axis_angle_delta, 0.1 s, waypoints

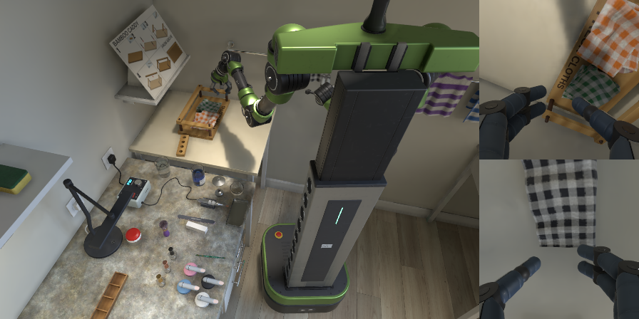R 507 -53 312, 96 -26 -9, 9 -2 100, 45, tips 0 -32 145, 12 31 147, -12 30 147. L 622 465 189, 22 -8 -97, -6 99 -9, 31, tips 0 25 145, 12 -24 147, -12 -24 146. Base. Camera -855 403 1219, 68 -2 -73, -2 -100 0

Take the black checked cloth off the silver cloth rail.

right position: 0.6 -0.2 1.0; rotation: -0.04 -1.00 -0.04 0.6; gripper: 4.5; thumb: 0.0 0.0 0.0; index: 0.0 -0.1 0.0; middle: 0.0 0.0 0.0
left position: -3.1 -4.9 2.0; rotation: -0.52 -0.50 0.69 19.2; gripper: 3.3; thumb: 0.0 0.0 0.0; index: 0.0 0.0 0.0; middle: 0.0 0.0 0.0
base: 0.0 0.0 0.0
